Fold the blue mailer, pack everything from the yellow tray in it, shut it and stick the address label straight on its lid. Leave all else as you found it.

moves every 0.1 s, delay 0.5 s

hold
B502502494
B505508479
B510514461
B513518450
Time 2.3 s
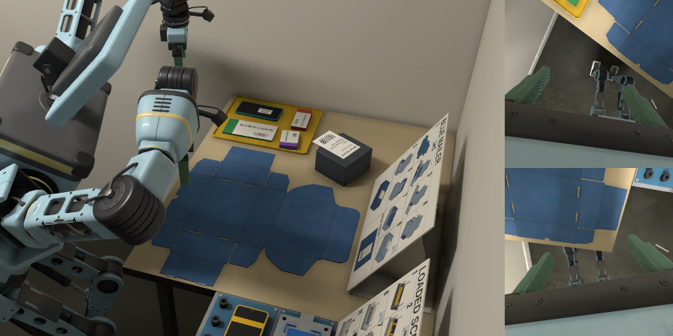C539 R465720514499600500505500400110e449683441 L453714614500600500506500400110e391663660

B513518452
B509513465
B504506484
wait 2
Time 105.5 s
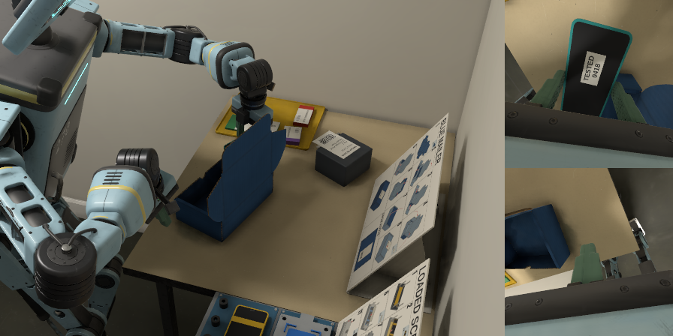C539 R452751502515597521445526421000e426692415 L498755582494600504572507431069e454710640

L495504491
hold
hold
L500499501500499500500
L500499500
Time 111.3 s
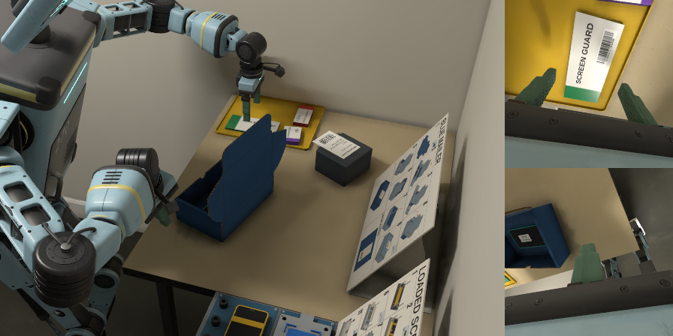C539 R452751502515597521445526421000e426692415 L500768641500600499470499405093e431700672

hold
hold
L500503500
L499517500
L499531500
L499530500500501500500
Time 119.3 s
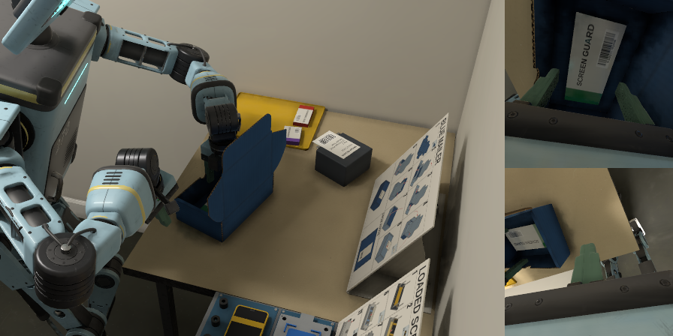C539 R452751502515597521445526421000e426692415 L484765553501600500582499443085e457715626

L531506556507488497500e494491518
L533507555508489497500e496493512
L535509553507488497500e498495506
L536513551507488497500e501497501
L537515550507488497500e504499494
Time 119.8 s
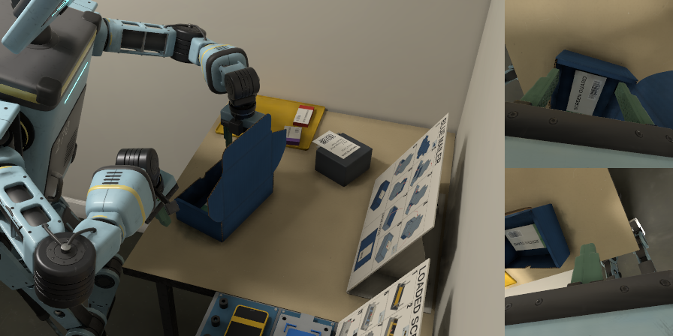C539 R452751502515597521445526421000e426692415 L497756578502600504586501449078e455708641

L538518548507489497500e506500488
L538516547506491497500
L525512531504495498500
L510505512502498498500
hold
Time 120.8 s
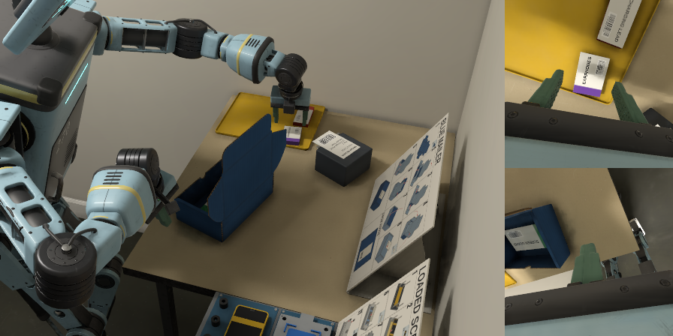C539 R452751502515597521445526421000e426692415 L530767626504596527599500483073e456704640

hold
hold
hold
L502511499
L503522499
L503528499
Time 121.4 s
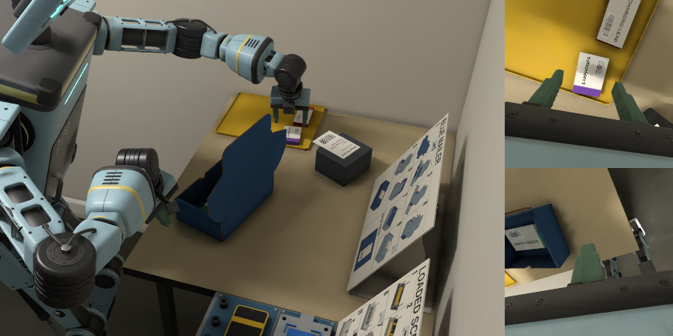C539 R452751502515597521445526421000e426692415 L530767626505596527599500483073e456704640

L503525500500501500500
L501520499
L501513500
hold
L500502500
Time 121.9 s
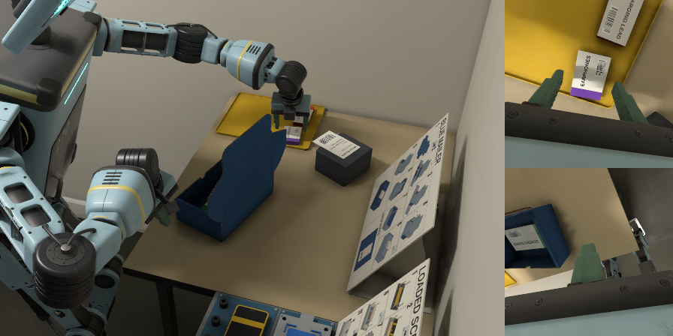C539 R452751502515597521445526421000e426692415 L531774626505596527599500483073e457706638

L500501500
hold
hold
L500500500
L500500500500500500469
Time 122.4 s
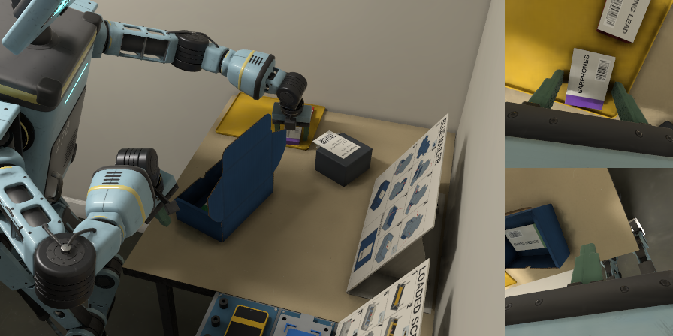C539 R452751502515597521445526421000e426692415 L532781626505596527598500482073e457710633

hold
hold
hold
hold
hold
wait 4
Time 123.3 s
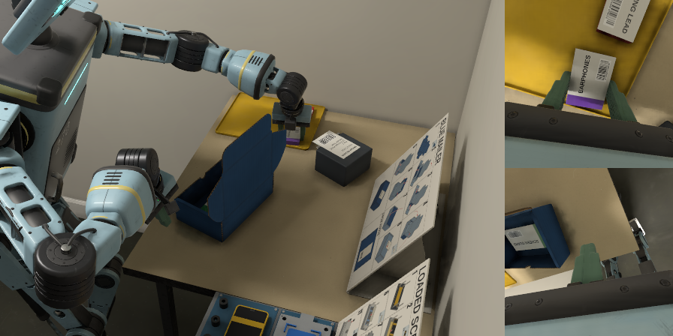C539 R452751502515597521445526421000e426692415 L532781626505596527598500482051e457710633

L500499501
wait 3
L498474498
L496450495500501500500e499478521
L492448490500508500500e497477524
L485463483500516500500e493485523
L481476478500522500500
L480483475500526500500
L477492473500527501500
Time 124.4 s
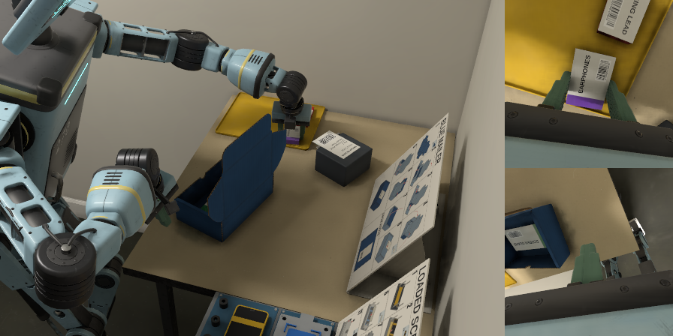C539 R452751502514597521444526421000e426692415 L531777625505596527598500482051e457709635

L477494472500527501500
L478496472500527500500
L478497471500527500500e496497508
L478498471500527500500
L480497471500526500500
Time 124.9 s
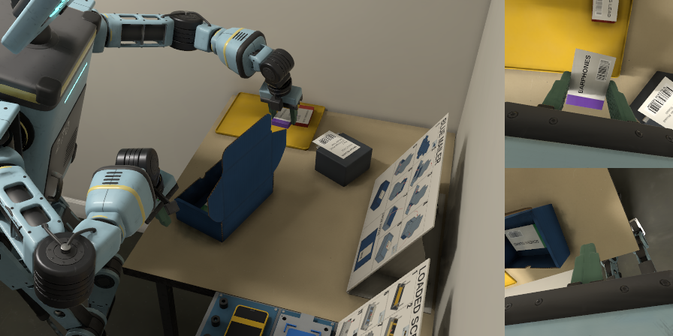C539 R452751502515597521445526421000e426692415 L523759616514596524588499453051e453702647

L480498470500526501500
L481499469500527501500
L482499468500527500500
L482499468500527500500
L483499468500526500500e504498494
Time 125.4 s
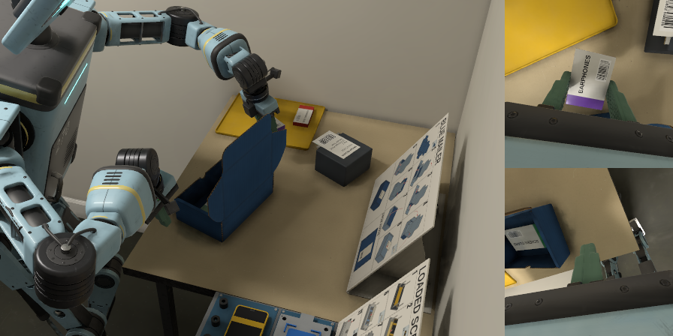C539 R452751502515597521445526421000e426692415 L511756601524596515554500416051e450701653

L483500468499526500500e505497493
L483499468499527500500
L483500468500527501500
L484499468500527500500
L483500466500525500500
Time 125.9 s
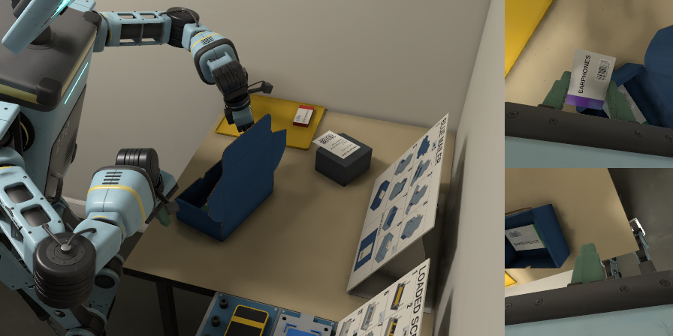C539 R452751502515597521445526421000e426692415 L501756584528596502507501400051e450702652

L479500460500518500500
L475501454500510500500e515504467
L475507453e514507463
L478513458e510511463
L486510474
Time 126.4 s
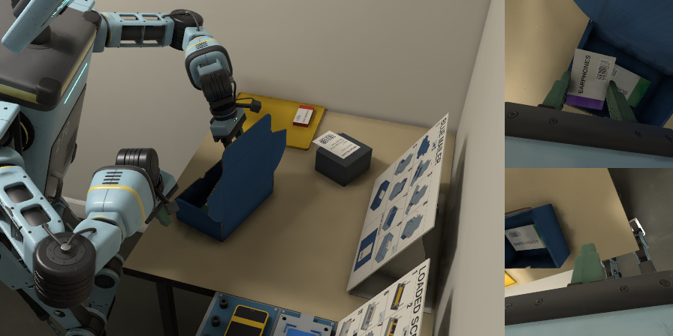C539 R452751502515597521445526421000e426692415 L492755567525596489458500409051e453701647

L495504491
hold
hold
hold
hold
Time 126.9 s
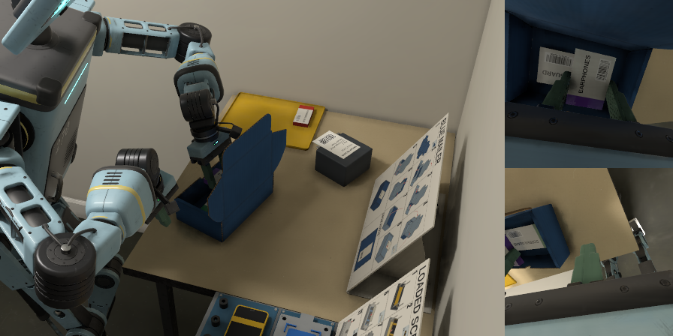C539 R452751502515597521445526421000e426692415 L480758544523596485442500418051e460705630

L500513500
L500526500
L500533500
L500530500
L500525500
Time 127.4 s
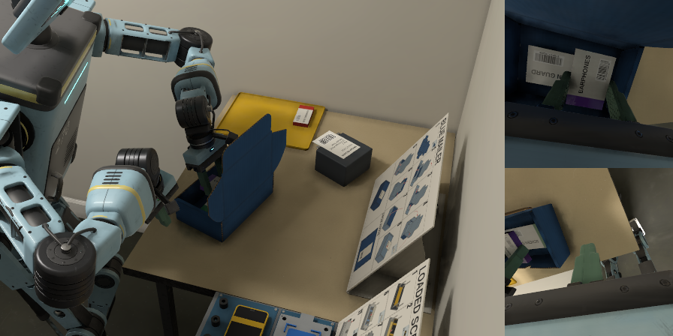C539 R452751502515597521445526421000e426692415 L479759542523596484443500418051e460706628

L500519500
L500513500
L499509500
L500505500
hold
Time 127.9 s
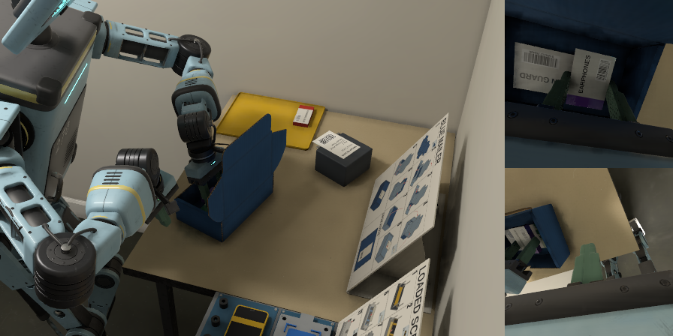C539 R452751502515597521445526421000e426692415 L479771542523596484443500418051e458712627

hold
L500500500
hold
hold
hold
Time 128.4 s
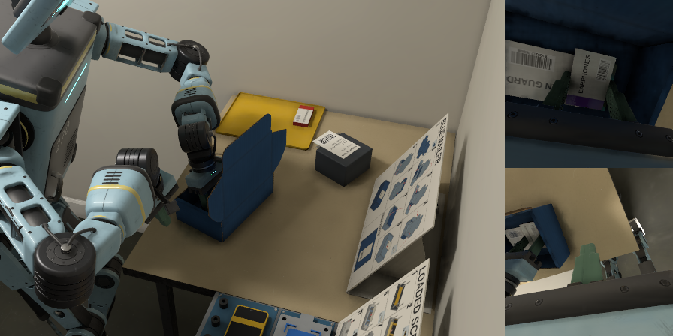C539 R452751502515597521445526421000e426692415 L479778542523596484443500418051e457716627

L500500500500500500512
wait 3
L501490501
L501465503
L504446510
L512448525
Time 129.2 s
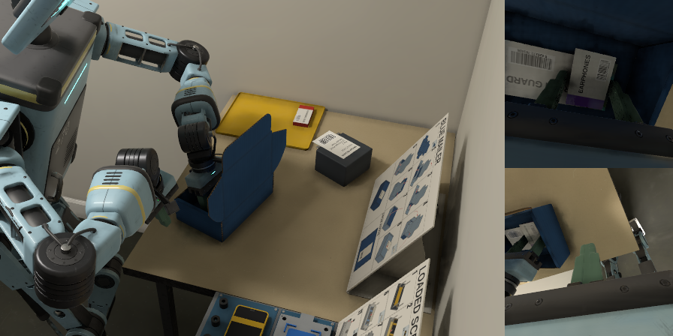C539 R452751502515597521445526421000e426692415 L478778542523596484443500418063e457716627

L521463540e496473535
L529483551e488480542
L532497556e482489542
L533503559500498500500e480493539
L533504559501496500500e480494534
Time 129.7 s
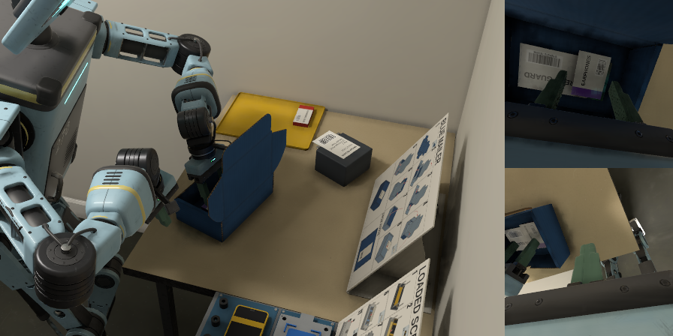C539 R452751502515597521445526421000e426692415 L479765544523596484443500418063e458710629

L534504559501495499500e482494528
L534504559501494499540e484494523
L534506559502493499540e486496518
L534506558502492499540e489497513
L534508558501492499528e492498509
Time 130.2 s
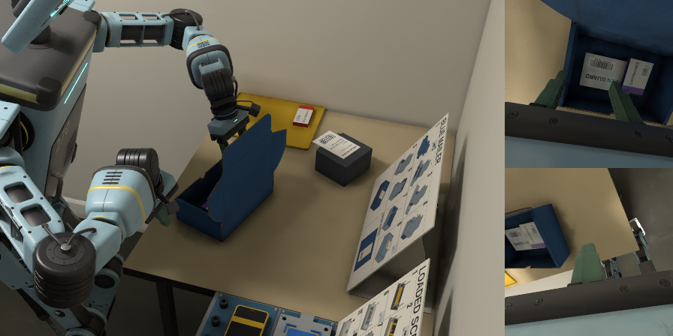C539 R452751502515597521445526421000e426692415 L494756570523596485443500418063e452701650

L534509557501493499500
L535509558502493499500
L535511558502493499500
L535511556501492499500
L532510553501493499500
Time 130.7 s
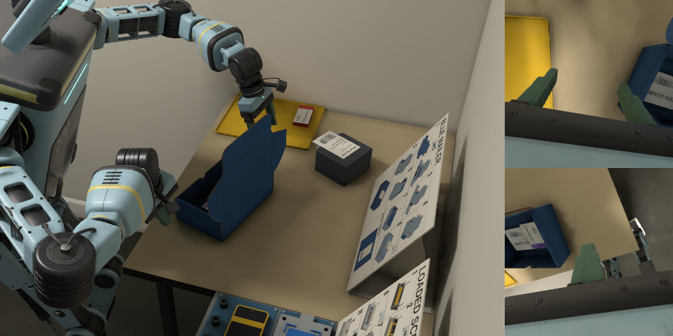C539 R452751502515597521445526421000e426692415 L512758602525596490453503412096e443698661

L528509546502495499500e514500483
L525507540502496499500e517497479
L520505531501497499500e517499478
L511503516e510501486
Le503501496
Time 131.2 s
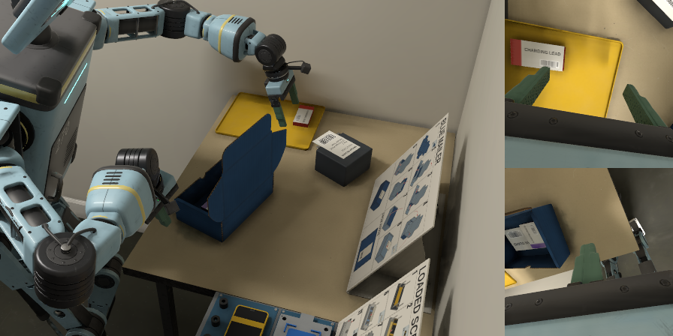C539 R452751502515597521445526421000e426692415 L531764633527596495466505406110e444700661

hold
L500500499
hold
L500501500
L499509501
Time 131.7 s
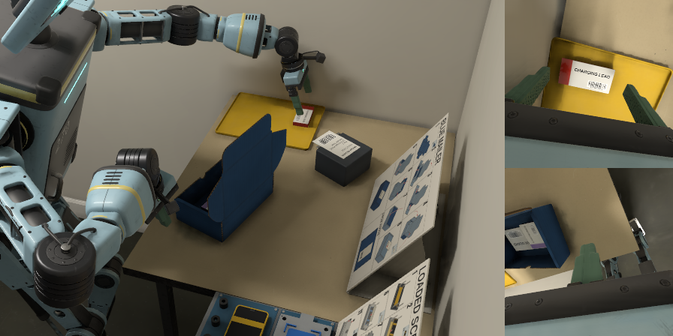C539 R452751502515597521445526421000e426692415 L542767652528596498472507404110e451700651

L497520503
L497526503
L498526502
L500521500
L500515500
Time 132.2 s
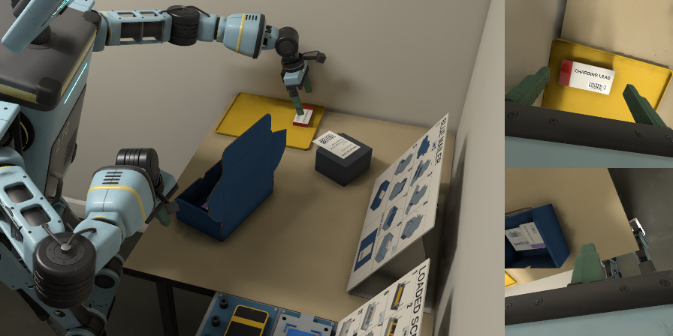C539 R452751502515597521445526421000e426692415 L543767652529596499472507404110e451700651

L500507500
hold
hold
L500502500500500501477
hold
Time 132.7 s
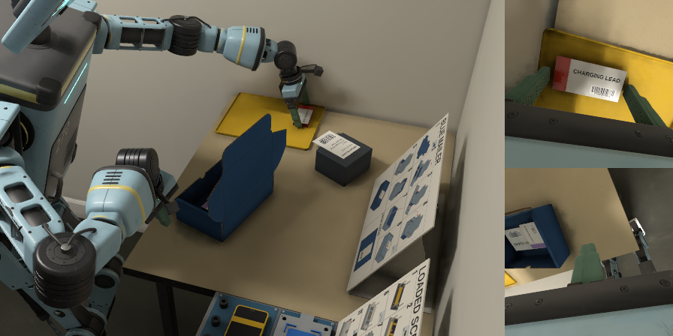C539 R452751502515597521445526421000e426692415 L542780653529596499472507404110e452706647

L500502501501500500500
hold
hold
hold
hold
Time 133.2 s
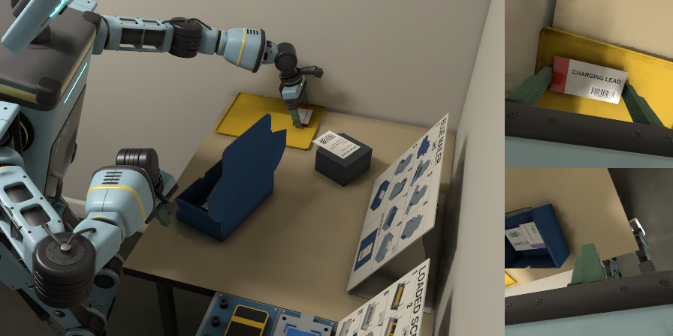C539 R452751502515597521445526421000e426692415 L542780653528596498472506404100e452706646

hold
hold
R501500501
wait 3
L499477500
L498453497501499500500
L492447486500494500500e487472531
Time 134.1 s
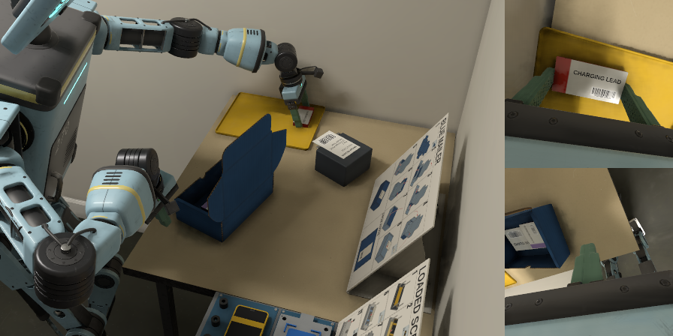C539 R452751502515597521445526421000e426692415 L542780653528596498472506404097e452707646

L484460475500489500500
L477474464500484500500
L473484456499479500500
L470493451499476501500
L469495450500475501500
L469496449500475501500e508499491
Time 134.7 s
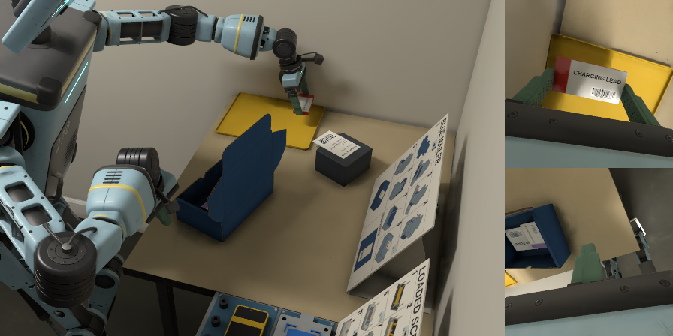C539 R452751502515597521445526421000e426692415 L540766650529596500476507403097e449699655

L469497449500475501500e511500486
L470497449500474500500e514503481
L470498448500474500500e516506476
L470498448500475501500e518507472
L471498448499475501500e519508467
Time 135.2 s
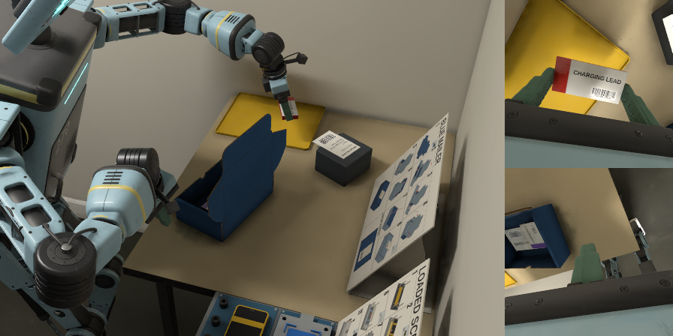C539 R452751502515597521445526421000e426692415 L526758628527596511514507401097e445696661

L472499447500474500500e518509463
L473498446500474500500e517509459
L474499446500482500500e515508459
L474500447500492501500e514498461
L476505450e511498463
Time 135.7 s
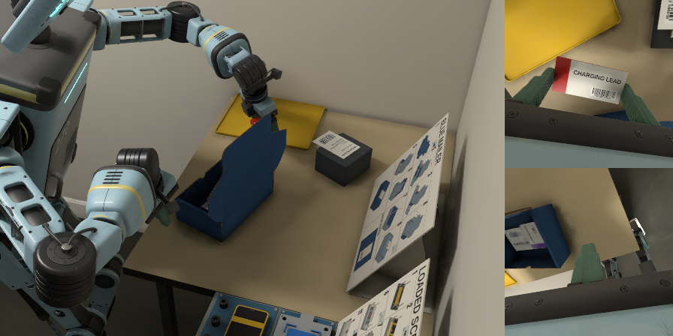C539 R452751502515597521445526421000e426692415 L509756600519596522557507418097e452697650

L478512454e507505465
L485513469
L495505487
hold
hold
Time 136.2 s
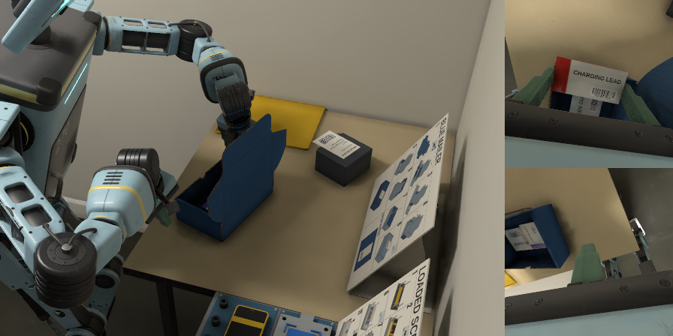C539 R452751502515597521444526421000e426692415 L495756572510596527582507443097e461701629

L500500501
hold
hold
R499500499
hold
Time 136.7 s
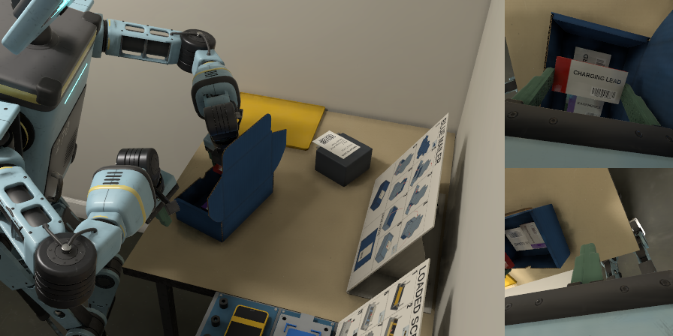C539 R452751502515597521445526421000e426692415 L488759558510596527582507443097e463702618

hold
L500513500
L500526500
L500532500
L500530500
L500526500
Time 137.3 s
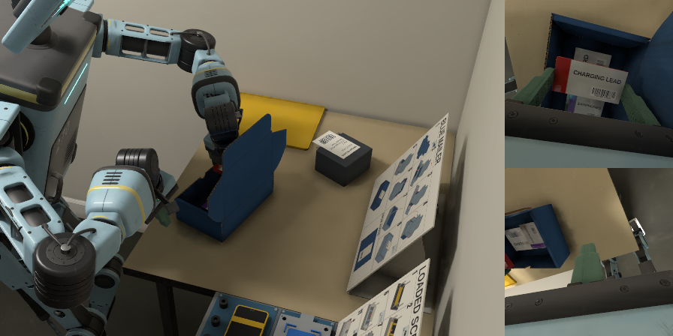C539 R452751502515597521445526421000e426692415 L488759558510596527582507443097e463703618

L500520500
L500513500
L499509500
Le500499500
hold
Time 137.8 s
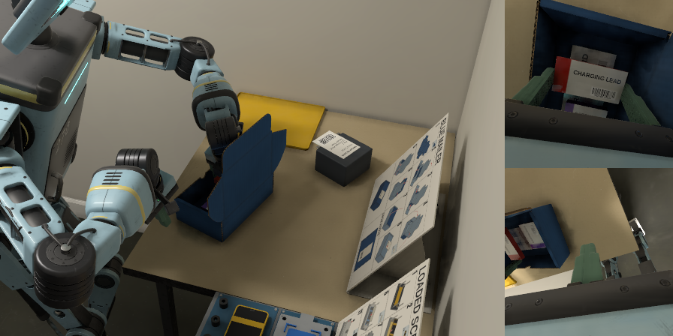C539 R452751502515597521445526421000e426692415 L488771558510596527582507443097e462709617

L500504500
L500504500500500501500
L500500500500500500500
R501500500
hold
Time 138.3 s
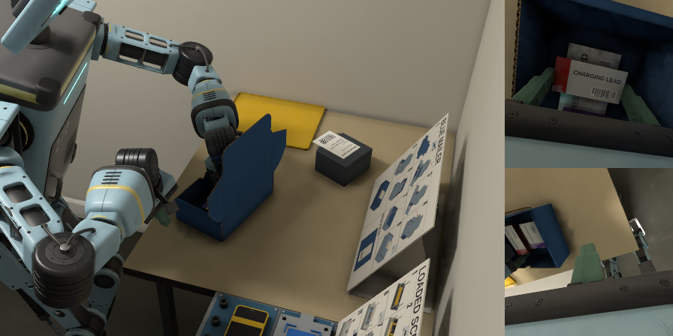C539 R452751502515597521445526421000e426692415 L488777558511596527582506443097e461711617

hold
L500500500
hold
hold
hold
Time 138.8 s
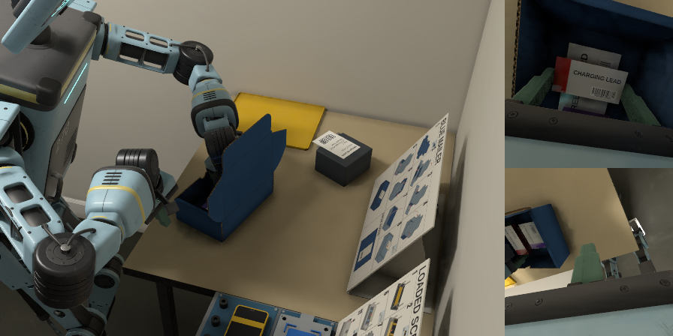C539 R452751502515597521445526421000e426692415 L489777558511596527582506443097e461711617

R501500500 L500500500500500500512
R505500499
R510500497501500499500 L500498500500501500500
R512499497 L499485501500505501500
R512499496501500499500 L498472501499510501500
R512499497501500499500 L498471501499518500500
R512500497501501499500 L499478502499524499460
R512500497501500499500 L500483502499527499460e502484516
R512500496501500499500 L502484502499528499460e501484517
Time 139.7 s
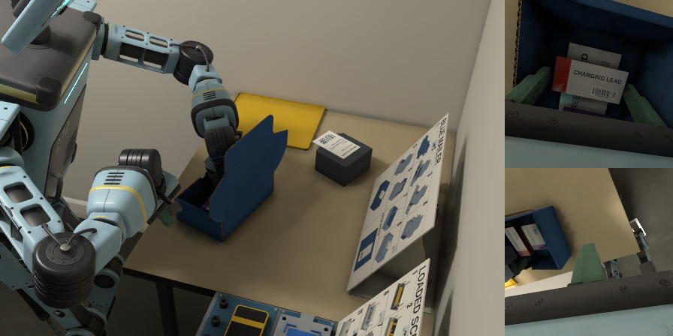C539 R454751501515596522445527421000e425692415 L488777558511596527582506443109e461711617

R513500496501500499500 L505485504499528499460e499485518
R513499497501500499500 L508487506499527499460
R512499497501500499500 L511492508499527499473
R512500497 L513495510499528499500
R512500498501500500500 L514497510499528499500
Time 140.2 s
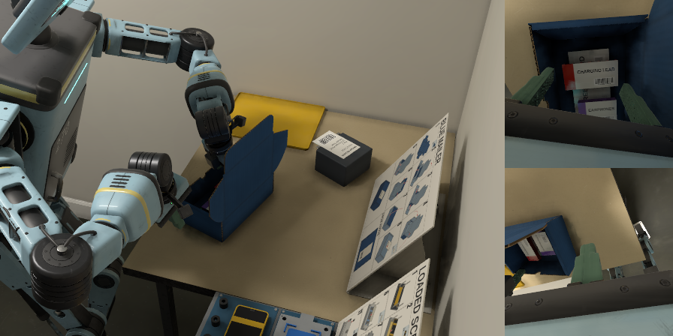C539 R460751499517596524445529422000e425692414 L488764559520596519557505418092e462703624

R512499500502500499500 L514498510499528500500
R513499500 L514499510499528500500e492492520
R513500501501500499500 L514499510498527499500e492492519
R512500504 L514500509498527499500
R511500506501500500500 L515504509499526499500
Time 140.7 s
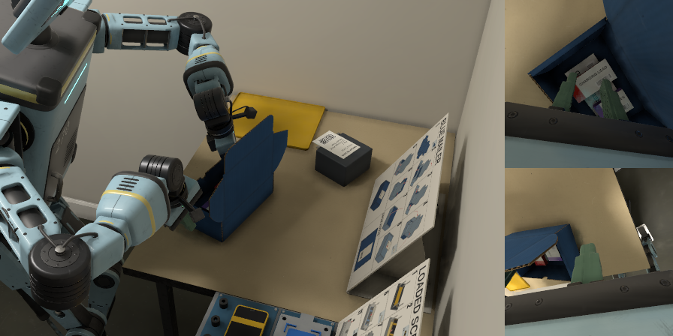C539 R467751497518595525445531422000e424692414 L492758563528596505509503400036e460697635

R511499507 L521516503499519499500
R510500507 L524530498500511499500
R509500508 L519531494
R509499508 L512523493500501500500
R505499506500500499500 L505513495
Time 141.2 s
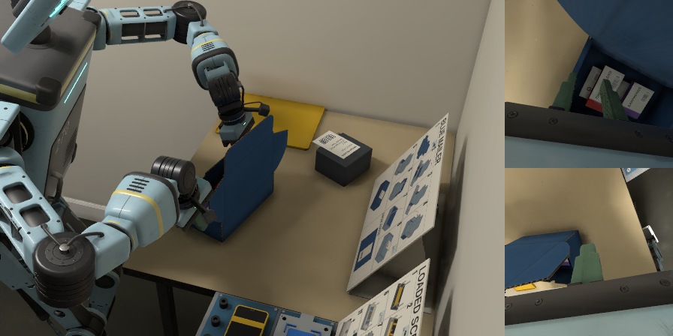C539 R474751498519594527446533423000e426692416 L500758568527595488459500409036e456694645

hold
hold
hold
L501500501500500500464
hold
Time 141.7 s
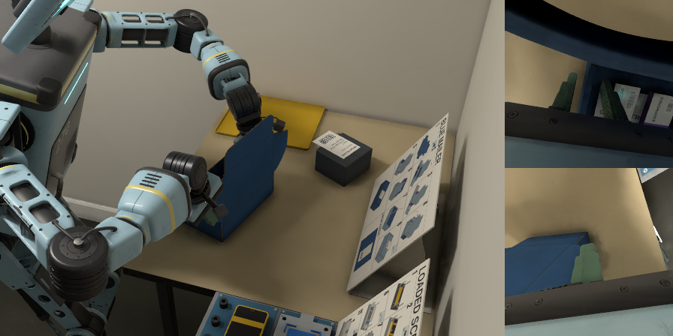C539 R479750502519594528446534423000e431693420 L510770567525595482442500419036e457700641

L500500500
hold
hold
hold
R500500501
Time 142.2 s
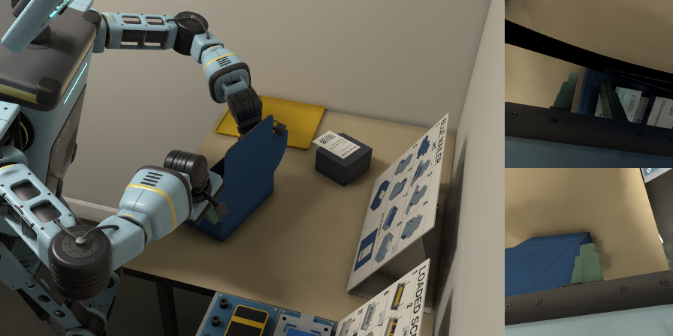C539 R479750503520594528446534423000e431693420 L510771566525595482442500419027e457701641

R497500509 L500503500
R493500517499500499500 L500506500
R486501521497501496500e512499511 L500508500e501500499
R481501522495502493500 L500510500
R483501527493502492500 L500511500
R489500532491502493500
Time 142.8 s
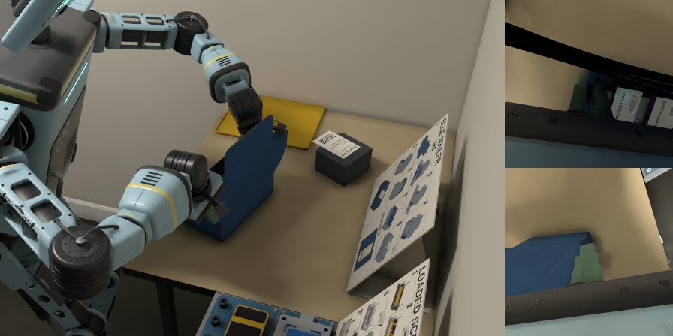C539 R479750503520594528446534423000e431693420 L510771567525595482442500419009e457701641

R499500534489502494500
R508500534488502493500
R516500529487503493500
R522499523488503494500
R526499516490502496500
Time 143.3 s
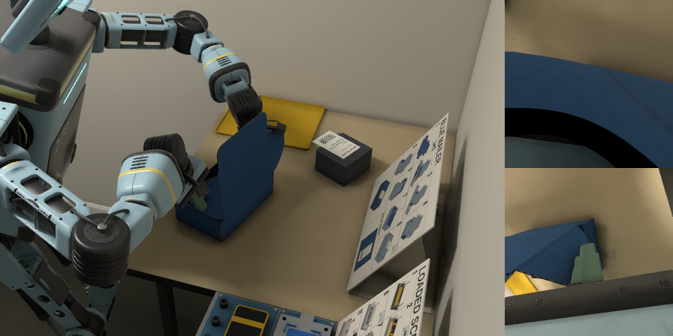C539 R471750516530593519447533422000e438693428 L510771566525595482442500419009e457700640

R529499510491501498500
R527500503493501499500
R523500499495501500500
R517500497497501500500
R511500497
